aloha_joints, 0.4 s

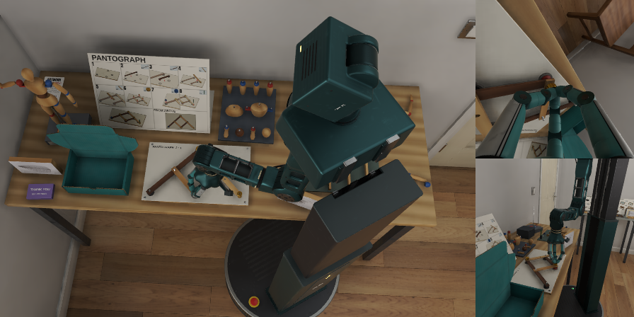R joints -42 -4 100 -7 -103 -40, 292 239 862, 8 50 -86, 13 85 50, 0, tips 0 -5 150, 8 4 153, -7 4 153. Torso joints 812. Base. Camera -245 355 2328, 36 -19 -92, -48 -88 0
[-0.738, -0.066, 1.742, -0.114, -1.805, -0.699, 0.00, 0.000, -0.005, 0.150, 0.008, 0.004, 0.153, -0.007, 0.004, 0.153, 0.812, 0.000, 0.000, 0.000]

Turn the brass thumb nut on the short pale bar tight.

[-0.922, -0.072, 1.725, 0.079, -1.817, 0.460, 0.00, 0.000, 0.001, 0.148, -0.006, -0.004, 0.145, 0.004, -0.003, 0.146, 0.812, 0.000, 0.000, 0.000]
